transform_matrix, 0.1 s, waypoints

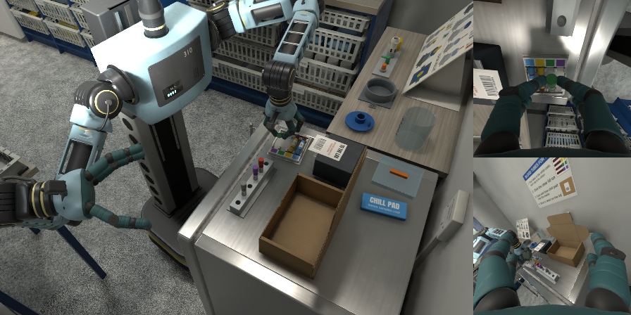R 431 -372 363, 61 79 -12, 69 -59 -42, 112, tips 19 -66 131, 19 66 131, -19 66 131, -19 -66 131. L 406 115 99, 0 14 -99, -97 -25 -3, 11, tips 19 13 131, 19 -14 131, -19 -42 131, -19 42 131. Base. Camera 807 -517 855, -44 47 -76, 76 64 -5
right matrix: 0.401 0.685 0.608 0.431 -0.176 -0.594 0.785 -0.372 0.899 -0.422 -0.117 0.363; gripper: 0.112; thumb: 0.019 -0.066 0.131; index: 0.019 0.066 0.131; middle: -0.019 0.066 0.131; ring: -0.019 -0.066 0.131
left matrix: 0.253 -0.968 -0.001 0.406 -0.958 -0.250 0.143 0.115 -0.138 -0.035 -0.990 0.099; gripper: 0.011; thumb: 0.019 0.013 0.131; index: 0.019 -0.014 0.131; middle: -0.019 -0.042 0.131; ring: -0.019 0.042 0.131
base: 0.000 0.000 0.000

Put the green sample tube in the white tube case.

right matrix: 0.400 0.686 0.607 0.431 -0.175 -0.593 0.786 -0.372 0.900 -0.420 -0.117 0.363
left matrix: 0.254 -0.965 -0.064 0.403 -0.843 -0.253 0.475 0.145 -0.475 -0.067 -0.878 0.087; gripper: 0.000; thumb: 0.019 0.005 0.128; index: 0.019 0.000 0.126
